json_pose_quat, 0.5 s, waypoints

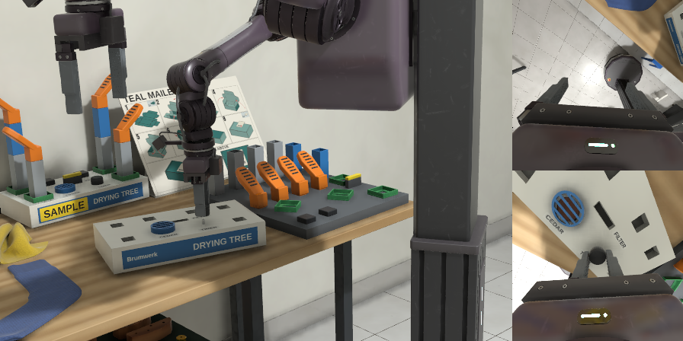R 427 -120 98, 0 0 -100, 21 -98 0, 31. L 335 388 432, 0 0 -100, 0 -100 0, 110. Base. Camera -279 1340 616, 36 -90 -26, -93 -36 -4
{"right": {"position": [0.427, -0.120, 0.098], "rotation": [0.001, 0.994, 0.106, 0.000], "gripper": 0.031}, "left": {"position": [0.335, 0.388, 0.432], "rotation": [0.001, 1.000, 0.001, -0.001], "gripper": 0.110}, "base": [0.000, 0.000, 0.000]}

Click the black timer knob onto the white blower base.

{"right": {"position": [0.427, -0.122, 0.096], "rotation": [0.000, 0.994, 0.109, 0.001], "gripper": 0.000}, "left": {"position": [0.335, 0.388, 0.433]}}
